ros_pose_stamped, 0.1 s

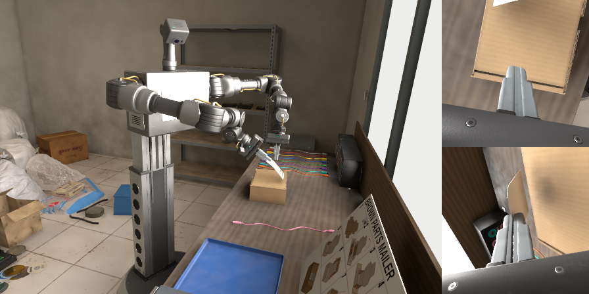R 456 242 171, 69 45 -57, -49 -29 -82, 0. L 420 367 140, 21 -36 -91, -86 -50 0, 0. Base. Camera 1167 -852 611, -65 70 -29, 73 68 3
right_pose: {position: {x: 0.4562, y: 0.2423, z: 0.1705}, orientation: {x: -0.773, y: 0.434, z: -0.213, w: 0.412}}
right_gripper: {position: 0.0001}
left_pose: {position: {x: 0.4196, y: 0.3673, z: 0.1400}, orientation: {x: 0.846, y: -0.487, z: 0.188, w: 0.108}}
left_gripper: {position: 0.0000}
base: {forward: 0.0000, left: 0.0000, turn_left: 0.000}

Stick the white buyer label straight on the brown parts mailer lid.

right_pose: {position: {x: 0.4554, y: 0.2428, z: 0.1674}, orientation: {x: -0.775, y: 0.432, z: -0.208, w: 0.411}}
right_gripper: {position: 0.0005}
left_pose: {position: {x: 0.4196, y: 0.3676, z: 0.1399}, orientation: {x: 0.846, y: -0.487, z: 0.188, w: 0.108}}
left_gripper: {position: 0.0004}
